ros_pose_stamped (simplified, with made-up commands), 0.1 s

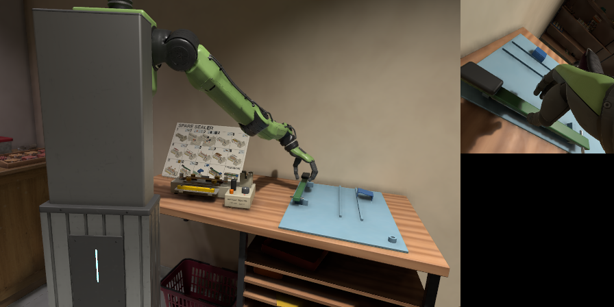R 407 -659 896, -2 -1 -100, -37 -93 2, 40, tips 15 19 124, 21 74 126, 4 74 125, -12 75 122. Base. Camera -809 -309 1235, 98 -2 -20, -1 -100 4
pose: {position: {x: 0.4074, y: -0.6595, z: 0.8960}, orientation: {x: 0.982, y: -0.190, z: -0.011, w: 0.007}}
gripper: {position: 0.0396}
thumb: {thumb_x: 0.0148, thumb_y: 0.0195, thumb_z: 0.1243}
index: {index_x: 0.0209, index_y: 0.0740, index_z: 0.1255}
middle: {middle_x: 0.0040, middle_y: 0.0741, middle_z: 0.1253}
ring: {ring_x: -0.0120, ring_y: 0.0747, ring_z: 0.1219}
base: {forward: 0.0000, left: 0.0000, turn_left: 0.000}

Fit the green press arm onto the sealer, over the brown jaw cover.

pose: {position: {x: 0.4087, y: -0.6591, z: 0.8738}, orientation: {x: 0.983, y: -0.185, z: 0.001, w: 0.001}}
gripper: {position: 0.0395}
thumb: {thumb_x: 0.0147, thumb_y: 0.0195, thumb_z: 0.1250}
index: {index_x: 0.0209, index_y: 0.0738, index_z: 0.1257}
middle: {middle_x: 0.0040, middle_y: 0.0739, middle_z: 0.1255}
ring: {ring_x: -0.0120, ring_y: 0.0746, ring_z: 0.1219}
base: {forward: -0.0001, left: 0.0000, turn_left: 0.000}
